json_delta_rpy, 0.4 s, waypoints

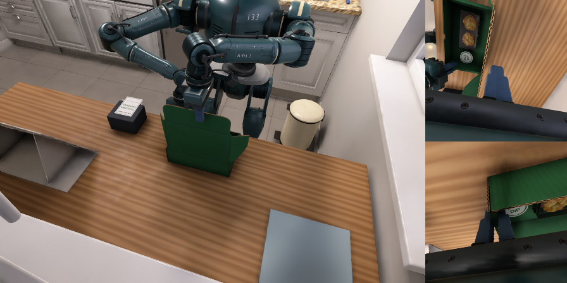R 400 -132 863, 37 1 -93, -3 100 0, 9. L 551 11 1105, 0 1 -100, 100 2 0, 0. Base. Camera 1066 196 1621, -64 -18 -75, -30 95 3

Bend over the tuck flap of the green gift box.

{"right": {"position": {"x": 0.0, "y": 0.1, "z": -1.0}, "rotation": {"roll": 0.0, "pitch": 0.1, "yaw": 0.1}, "grip": 0.00}, "left": {"position": {"x": -35.9, "y": -1.8, "z": -3.8}}}
